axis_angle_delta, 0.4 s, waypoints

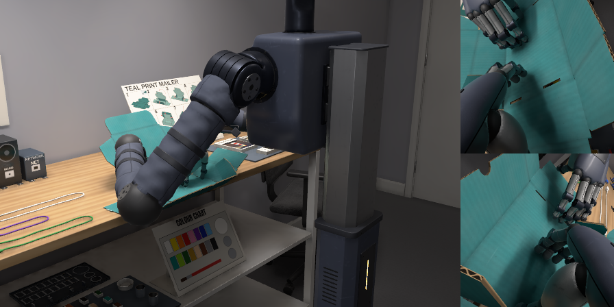R 466 -47 877, 13 2 -99, -5 100 1, 71, tips 15 4 124, 21 90 125, 4 89 125, -12 90 121, -27 91 108. L 443 163 867, 14 4 -99, -30 96 0, 96, tips 14 36 106, 22 -130 107, 4 -131 108, -13 -130 104, -31 -125 83. Base. Camera -639 1066 1418, 62 -73 -28, -76 -65 -1

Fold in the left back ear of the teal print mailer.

right position: -0.2 -0.6 -1.7; rotation: -0.94 0.35 0.00 2.2; gripper: 5.6; thumb: 0.6 0.0 0.0; index: 0.2 -0.9 0.0; middle: 0.0 0.0 0.0; ring: 0.0 -0.1 0.0; little: 0.0 0.0 0.0
left position: 2.7 -1.3 -0.3; rotation: 0.19 -0.98 -0.02 2.2; thumb: 0.0 0.0 0.0; index: 0.1 0.0 0.0; middle: 0.0 0.0 -0.1; ring: 0.0 0.0 0.0; little: 0.0 -0.1 0.0
base: 0.0 0.0 0.0
